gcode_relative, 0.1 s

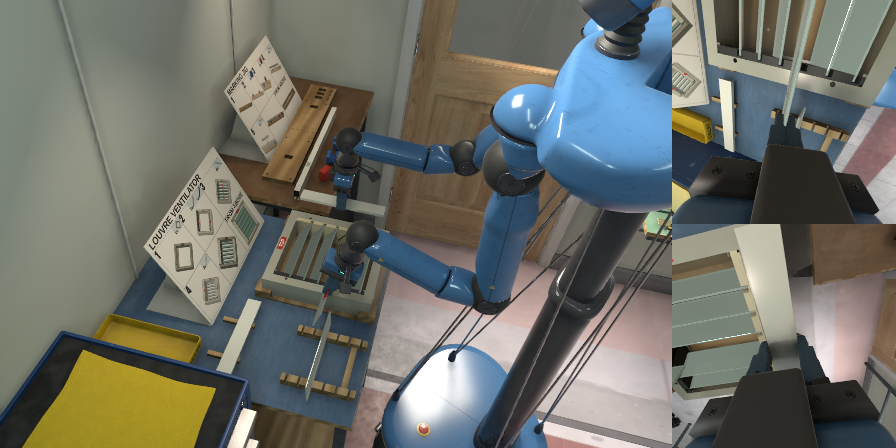R 572 46 132, 1 0 -100, 42 -91 0, 38. L 391 337 136, 28 12 -95, -87 -40 -30, 3. Base. Camera -147 1104 1292, 41 -58 -70, -78 -62 6

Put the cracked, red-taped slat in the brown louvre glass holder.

T1 G91 G1 X0.0 Y0.0 Z0.0 A0.0 B0.0 C0.0 S0.1
T2 G91 G1 X-2.9 Y22.4 Z0.3 A-1.2 B2.1 C0.2 S0.1
